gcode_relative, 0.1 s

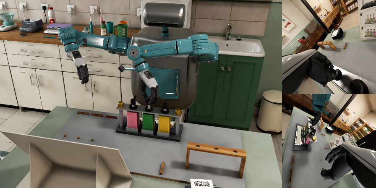R 462 -328 253, -1 1 -100, 72 70 0, 32, tips 15 23 124, 24 70 125, 6 70 125. L 486 0 191, 2 -1 -100, -51 -86 0, 15, tips 16 -31 124, 23 -60 125, 6 -62 125. Base. Camera 1622 247 834, -86 -21 -46, -24 97 0

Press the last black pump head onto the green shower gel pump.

T1 G91 G1 X0.0 Y0.0 Z0.0 A0.0 B0.0 C0.0 S32.4
T2 G91 G1 X0.0 Y0.0 Z-3.9 A0.0 B0.0 C0.0 S0.2
